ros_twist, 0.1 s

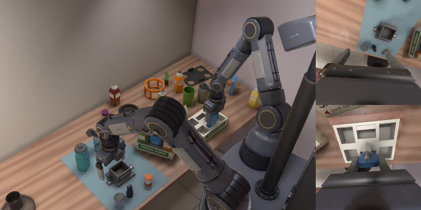R 356 -321 851, 0 0 -100, -20 -98 0, 54. L 498 252 961, 0 0 -100, 0 -100 0, 110. Base. Camera -95 878 2092, 39 -61 -68, -82 -57 4

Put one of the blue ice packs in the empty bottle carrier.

right_twist: {linear: {x: -0.001, y: 0.003, z: -0.007}, angular: {x: 0.00, y: 0.00, z: 0.00}}
right_gripper: {position: 0.050}
left_twist: {linear: {x: 0.000, y: 0.000, z: 0.000}, angular: {x: 0.00, y: 0.00, z: 0.00}}
left_gripper: {position: 0.110}
cmd_vel: {linear: {x: 0.000, y: 0.000}, angular: {z: 0.00}}
